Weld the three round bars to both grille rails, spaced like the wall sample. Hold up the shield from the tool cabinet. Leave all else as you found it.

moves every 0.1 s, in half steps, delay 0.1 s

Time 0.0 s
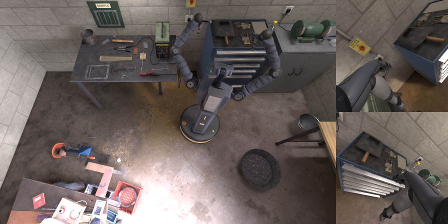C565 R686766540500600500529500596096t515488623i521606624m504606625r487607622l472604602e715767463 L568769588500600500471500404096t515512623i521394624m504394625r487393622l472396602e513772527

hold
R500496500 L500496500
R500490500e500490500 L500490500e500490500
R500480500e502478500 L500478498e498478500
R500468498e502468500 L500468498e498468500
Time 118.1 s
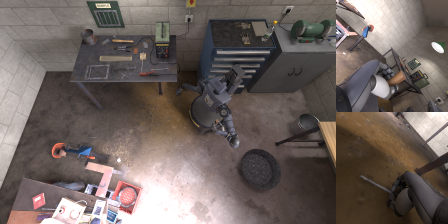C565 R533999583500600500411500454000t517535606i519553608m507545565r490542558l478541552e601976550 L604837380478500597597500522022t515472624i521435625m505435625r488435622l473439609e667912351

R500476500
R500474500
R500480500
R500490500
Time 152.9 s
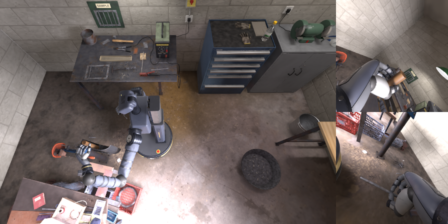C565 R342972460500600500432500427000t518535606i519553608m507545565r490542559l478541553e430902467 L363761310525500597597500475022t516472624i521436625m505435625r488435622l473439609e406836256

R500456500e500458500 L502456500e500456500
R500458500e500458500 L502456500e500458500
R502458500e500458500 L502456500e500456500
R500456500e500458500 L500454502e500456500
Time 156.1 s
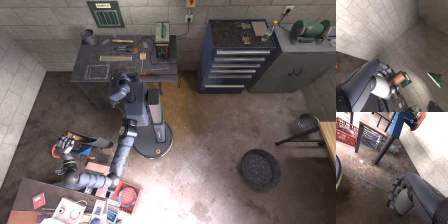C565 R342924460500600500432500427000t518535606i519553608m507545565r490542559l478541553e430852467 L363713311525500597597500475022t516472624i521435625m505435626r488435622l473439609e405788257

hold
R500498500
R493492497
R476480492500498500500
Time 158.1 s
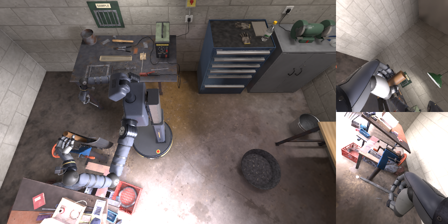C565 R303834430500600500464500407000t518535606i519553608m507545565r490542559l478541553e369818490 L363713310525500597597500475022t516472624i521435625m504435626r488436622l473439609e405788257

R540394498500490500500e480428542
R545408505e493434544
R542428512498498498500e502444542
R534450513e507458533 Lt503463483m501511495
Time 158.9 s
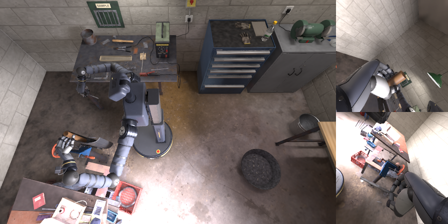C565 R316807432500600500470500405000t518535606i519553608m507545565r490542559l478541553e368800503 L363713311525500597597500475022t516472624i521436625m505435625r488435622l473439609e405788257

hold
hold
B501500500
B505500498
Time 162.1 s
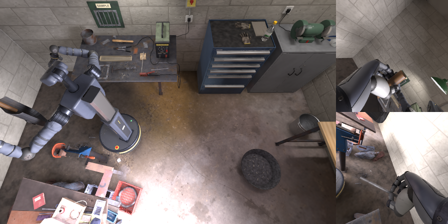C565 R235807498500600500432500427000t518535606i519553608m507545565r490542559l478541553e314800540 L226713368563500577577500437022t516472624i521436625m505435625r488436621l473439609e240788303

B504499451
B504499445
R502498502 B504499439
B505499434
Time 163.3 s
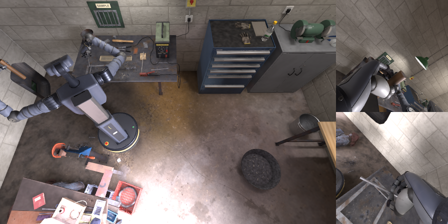C565 R297807542500600500403500477000t518535606i519553608m507545565r490542559l478541553e385800533 L217713439596500529529500404022t516472624i521436625m505435625r488436622l473439609e193788374

R502498500 B506499418
B506499420
B506499423
B505499426
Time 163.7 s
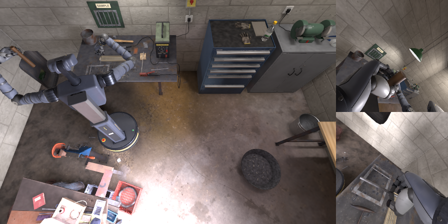C565 R329807548500600500400500502000t518535606i519553608m507545565r490542559l478541553e412800518 L226713468600500504504500400022t516472624i521436625m505435625r488436622l473439609e186788412

B505499430
B504499434
B504499439
B504499445
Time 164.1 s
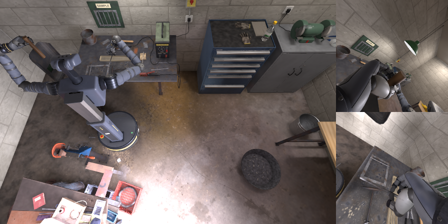C565 R357807547500600500403500523000t518535606i519553608m507545565r490542559l478541553e431800500 L239713491598500483483500402022t516472624i521436625m505435625r488436622l473439609e188788444

B504499451
R498500500 L500498498 B503499458
B502499465
R498498498 L497498496 B501499472
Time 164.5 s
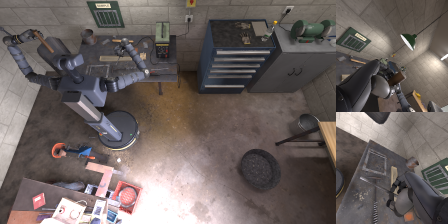C565 R377807542500600500408500539000t518535606i519553608m507545565r490542559l478541553e444800482 L252713506594500467467500406022t516472624i521436625m505435625r488436622l473439609e195788470

B501499479
B501499487
R498500500 L500498498 B500499494
L498498498
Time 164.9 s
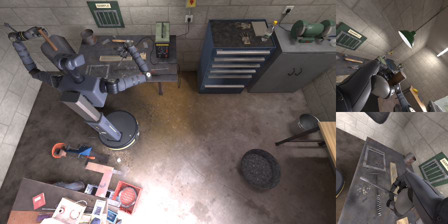C565 R384807539500600500410500544000t518535606i519553608m507545565r490542559l478541553e446800477 L257713510592500462462500408022t516472624i521436625m505435625r488436622l473439609e197788476

L497498496
hold
R502498498
hold
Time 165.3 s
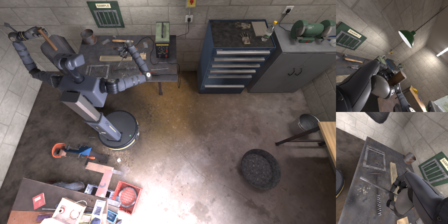C565 R383807539500600500410500544000t518535606i519553608m507545565r490542559l478541553e446800477 L256713510592500462462500408022t516472624i521435625m505435625r488436622l473439609e197788475

hold
hold
R478506499498496502500 B500500500
R454514501498492502500
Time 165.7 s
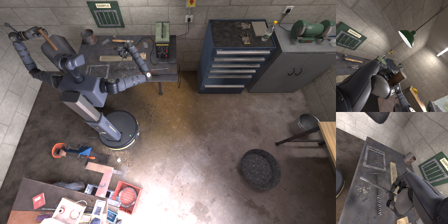C565 R383807539500600500410500544000t518535606i519553608m507545565r490542559l478541553e446800477 L257713510592500462462500408022t516472624i521436625m505435625r488436622l473439609e197788475

R428522503497490505500
R410526504495488507500
R401530501495486507500
R399530501495484507500
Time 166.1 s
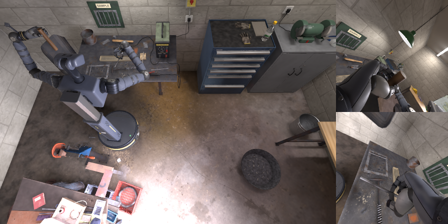C565 R366812540496600496407498536000t518535606i519553608m507545565r490542559l478541553e436805486 L257713510592500462462500408022t516472624i521436625m505435625r488436622l473439609e197788476

R397530502495484507500
R397530502495486507500
R399530503495486507500
R397530504495484507500
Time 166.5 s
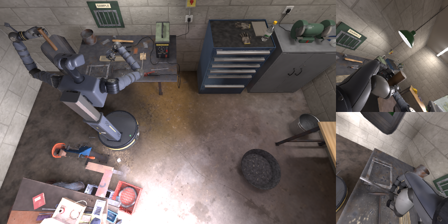C565 R344819540492599491403495525000t518535606i519553608m507545565r490542559l478541553e421809495 L257713510592500462462500408022t516472624i521436625m505435625r488436622l473439609e197788476

R397530502495484507500
R397530502495486507500
R399530501497486507500
R399530501497484507500
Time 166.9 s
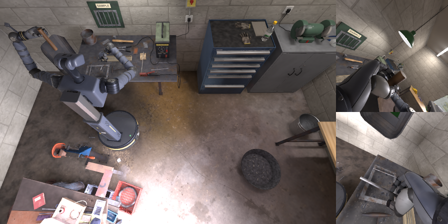C565 R324825541489598486402491515000t518535606i519553608m507545565r490542559l478541553e408811499 L257713510592500462462500408022t516472624i521436625m505435625r488436622l473439609e197788476

R397530504495484509500
R397530504495486509500
R399534501495486507500e417484513
R405542501495486507500e428468517
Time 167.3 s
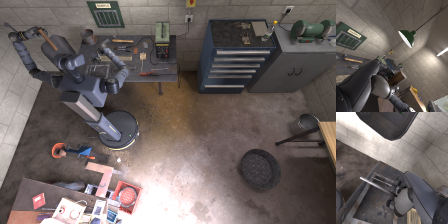C565 R298833541486597480401486503000t518535606i519553608m507545565r490542559l478541553e384811504 L257713510592500462462500408022t516472624i521436625m505435625r488436622l473439609e197788475

R430562503497490507500e447474512
R458584502499494504500e464488504
R482594501e482498499
R496590501e491502497
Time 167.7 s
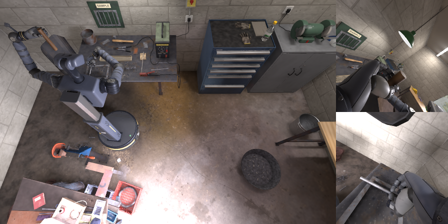C565 R284848542484596476402483496000t518535606i519553608m507545565r490542559l478541553e375807505 L256713510592500462462500408022t516472624i521436625m505435625r488436622l473439609e197788475

R504574501e493504497
R504554499e491506495
R502530498e495504497
hold
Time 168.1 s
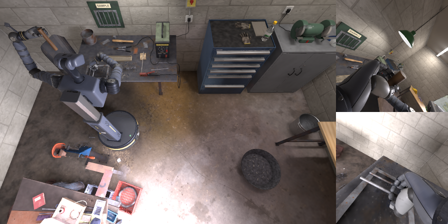C565 R284862542484596476402483496000t518535606i519553608m507545565r490542559l478541553e373808505 L257713510592500462462500408022t516472624i521436625m505435625r488436622l473439609e197788475

hold
hold
hold
R500498500
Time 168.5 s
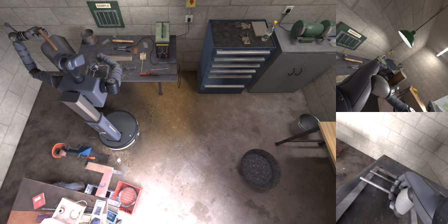C565 R284863542484596477402482496000t518535606i519553608m507545565r490542559l478541553e373808505 L257713510592500462462500408022t516472624i521436625m505435625r488436622l473439609e197788476

R498504500500502500500
R496512499500506500500
R496518499500506500500e502502498
R500516498e500496502
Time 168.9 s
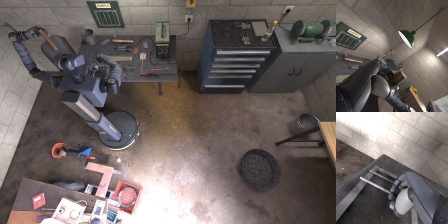C565 R284864542483596477402482498000t518535606i519553608m507545565r490542559l478541553e373809504 L257713510592500462462500408022t516472624i521436625m505435625r488436622l473439609e197788475

R500510500
hold
hold
hold
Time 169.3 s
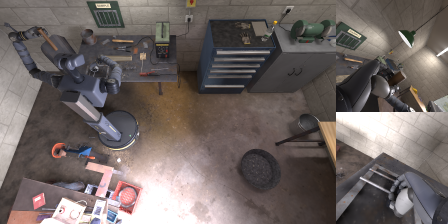C565 R283867542483596477402482499000t518535606i519553608m507545565r490542559l478541553e372808504 L257713510592500462462500408022t516472624i521436625m505435625r488436622l473439609e197788475

R502500502500498500500
R503500504500494500500
hold
hold
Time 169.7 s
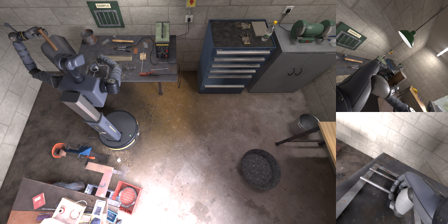C565 R284867542484596477402482497000t518535606i519553608m507545565r490542559l478541553e371808504 L257713510592500462462500408022t516472624i521436625m505435625r488436622l473439609e197788475

hold
Rt500502500i500497498m500500501
Rt500501500i500499499m500500501
Rt500499500i500501500m500500499
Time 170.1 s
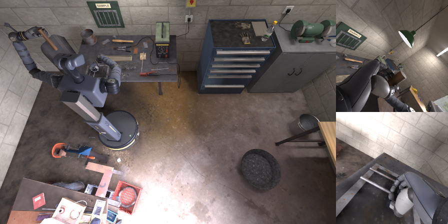C565 R284867542484596477402483497000t518535606i519553608m507544566r490542559l478541553e370808504 L257713510592500462462500408022t516472624i521436625m505435625r488436622l473439609e197788475

Rt500498500i500502500m500500499
Rt500496500i500504500
Rt500495500i500505500
Rt500495501i499509500m500499504r500499503l500500502
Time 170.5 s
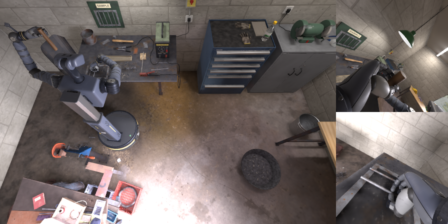C565 R284867542484596477402483497002t518533606i519555608m507544565r490542559l478541553e370808504 L257713510592500462462500408022t516472624i521436625m505435625r488436622l473439609e197788475

Rt500499500m500500506r500498503
Rm499500506r500498503l501498503
Rm499500505r500499503l501498503
Rl501499503
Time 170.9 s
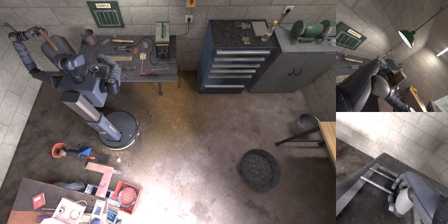C565 R284867542484596477402483497009t518530606i518564608m506544571r490539562l479539556e370808504 L257713510592500462462500408022t516472624i521436625m505435625r488436622l473439609e197788475

Rm500500502r500500502l500500502
Rt499500500l500500502
Rr500501501
Rr500501501
hold
R502488500
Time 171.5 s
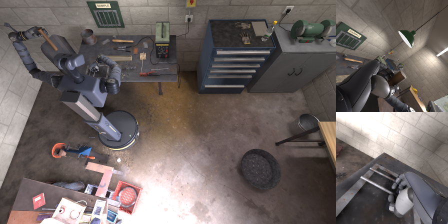C565 R284867542484596477402483497009t517530606i518564608m506544574r491540565l479539559e370808504 L257713510592500462462500408022t516472624i521436625m505435625r488436622l473439609e197788475

R502476500
R506466499
R516458500
R543452503
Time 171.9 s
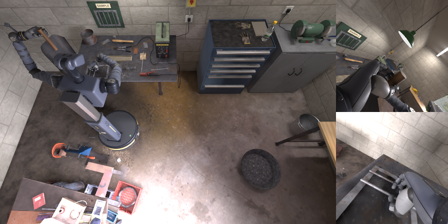C565 R284863542484596477402483497009t517530606i518564608m506544574r491540565l479539559e373806505 L257713510592500462462500408022t516472624i521436625m505435625r488436622l473439609e197788475

R565446504e577476514
R582442504e589472511
R587442503500500500500e590472504
R592446504500504500500e592478496
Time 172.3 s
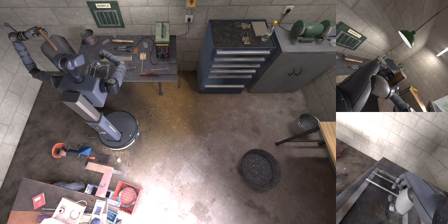C565 R296851543484596477402483497009t517530606i518564608m506544574r491540565l479539559e388802508 L257713510592500462462500408022t516472624i521436625m505435625r488436622l473439609e197788475

R596452505500508498500e592478490
R600464505499512496500e594476481 Lt503463483i499521492m499510497
R604474504499518496500
R606484504499524496500
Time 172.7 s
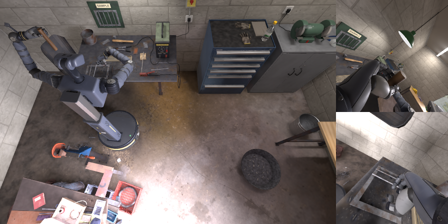C565 R320841544484596479401484504009t517530606i518564608m506544574r491540565l479539559e414795504 L257713510592500462462500408022t516472624i521435625m505435625r488436622l473439609e197788475

R606492504501526494500
R606498504501528494500e586482454
R606500504501530494500e581482449
R606498504499530494500e575480446
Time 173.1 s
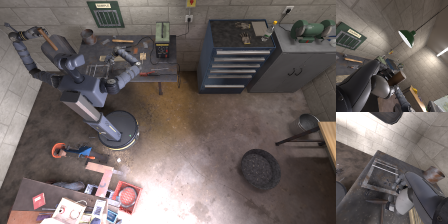C565 R340839545484597483403488522009t517530606i518564608m506544574r491540565l479539559e429793497 L257713510592500462462500408022t516472624i522435625m504435626r488435622l473439609e197788475

R606498504501530494500
R606500504501530494500
R606500504501530494500
R606500504501530494500
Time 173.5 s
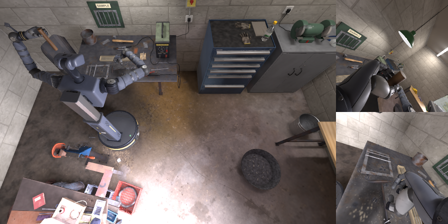C565 R366839546485598488411492546009t517530606i518564608m506544574r491540565l479539559e447789481 L257713510592500462462500408022t516472624i522435625m504435626r488435622l473439609e197788475

R606500506501530494500e544478445
R606500504501530494500
R606500504501530492500
R604500504501530492500
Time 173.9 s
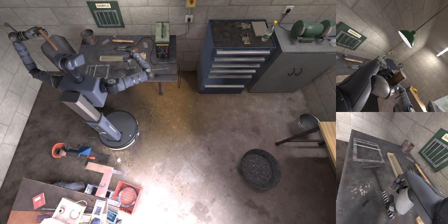C565 R389839548487599492424495565009t517530606i518564608m506544574r491540565l479539559e456785468 L257713510592500462462500408022t516472624i522435625m504435626r488435622l473439609e197788475

R606498506501530494500
R606500506501530494500
R606500504501530494500e518480461
R606500504501530494500
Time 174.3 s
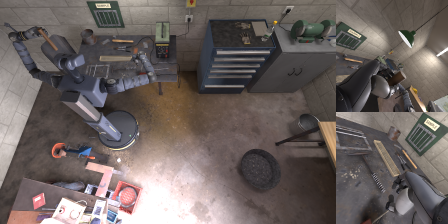C565 R409839549490599495438498579009t517530606i518564608m506544574r491540565l479539559e460783460 L257713510592500462462500408022t516472624i522435625m504435626r488435622l473439609e197788475

R606498506501532494500
R604500504501532492500
R606500504503530491500
R606502506503530493500
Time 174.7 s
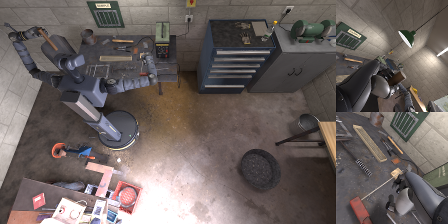C565 R432839550494600497458500591009t517530606i518564608m506544574r491540565l479539559e463780453 L257713510592500462462500408022t516472624i522435625m504435626r488435622l473439609e197788475

R604504506501530494500
R600518505501526494500 Lm500511495
R596536503501522494500t500499500i499501500
R582558504501516496500
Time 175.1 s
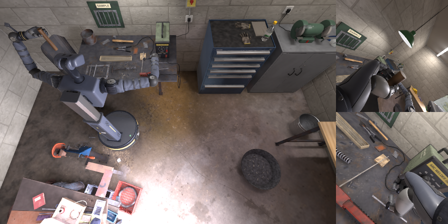C565 R455841551498600499479500598009t517530606i518564608m506544574r491540565l479539559e464780450 L257713510592500462462500408022t516472624i522435625m504435626r488435622l473439609e197788475

R563570504502512498500
R543566503e493518519
R524550500
R512526500500500498500
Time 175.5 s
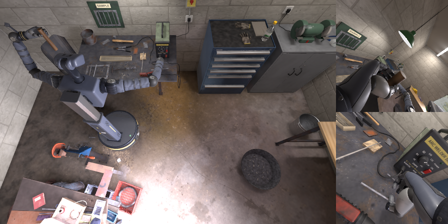C565 R470854552499600500488500599010t517529606i517565608m506544574r491540565l479539559e462784453 L257713510592500462462500408022t515472624i521435625m503435625r488435622l473439609e197788475

R504508499
hold
R500500498
R500504500
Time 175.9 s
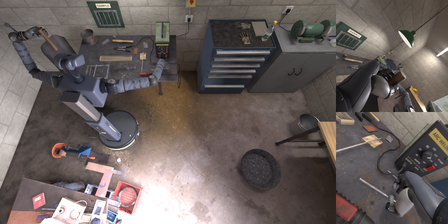C565 R471858552500600500488500599010t517529606i517565608m506544574r491540565l479539559e462786454 L257713510592500462462500408022t516472624i521435625m503435625r488435622l473439609e197788475

R500518500
R498534500
R500540500
R500536500
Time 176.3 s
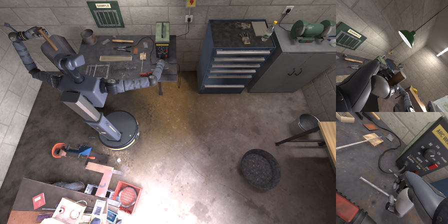C565 R471863552500600500488500599010t517529606i517565608m506544574r491540565l479539559e461788456 L257713510592500462462500408022t516472624i521435625m503435625r488435622l473439609e197788475

R500530498
R500526498
R500514500
hold
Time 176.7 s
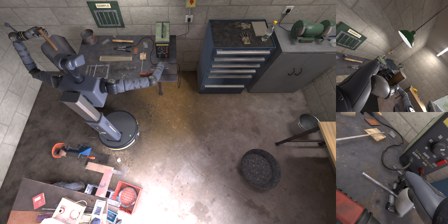C565 R471869552500600500488500599010t517529606i517565608m506544574r491540565l479539559e460791457 L257713510592500462462500408022t515472624i521435625m503435625r488435622l473439609e197788475

hold
Rt500504501i500497501
Ri500496501
Rt500504500i500496500
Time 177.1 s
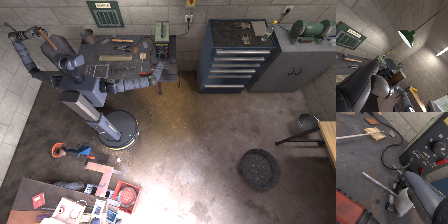C565 R471869552500600500488500599009t517530606i518564607m506544574r491540565l479539559e460791457 L257713510592500462462500408022t515472624i521435625m503435625r488435622l473439609e197788475

Ri500495500
Rt500502500
Rt500502500i500496501
Rt500502500i500496501
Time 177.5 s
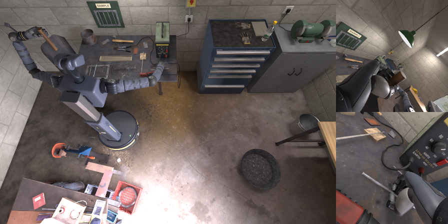C565 R471869552500600500488500599001t517535606i518558607m506544574r491540565l479539559e460791457 L257713510592500462462500408022t515472624i521435625m503435625r488435622l473439609e197788475

Rt500502500i500495500
Rt500503500i500495500
Rt500499499i500499499
Rt501501498i501498498m500500498r499500498l500501498
